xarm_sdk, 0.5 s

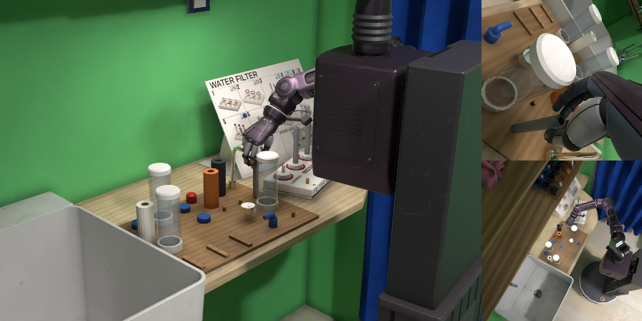R 483 -288 113, 21 -3 -98, 15 99 0, 22, tips 13 22 105, 20 57 105, 5 56 105, -8 34 55, -18 33 49. Base. Camera -425 1012 733, 55 -75 -36, -81 -59 0
arm.set_servo_cartesian([482.5, -287.9, 113.2, -179.9, 12.3, 171.4])
arm.set_gripper_position(233)
arm.move_thumb(12.7, 22.0, 104.5)
arm.move_index(19.8, 56.9, 105.1)
arm.move_middle(5.3, 56.5, 105.2)
arm.move_ring(-8.4, 34.2, 55.3)
arm.move_little(-18.3, 32.7, 49.5)
base.move(0.0, 0.0, 0.0)

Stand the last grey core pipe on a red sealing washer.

arm.set_servo_cartesian([482.6, -288.0, 113.3, -179.9, 12.3, 171.4])
arm.set_gripper_position(77)
arm.move_thumb(12.8, 30.1, 104.6)
arm.move_index(19.9, 49.6, 105.2)
arm.move_middle(5.3, 47.3, 105.3)
arm.move_ring(-8.5, 34.3, 55.3)
arm.move_little(-17.8, 32.9, 49.2)
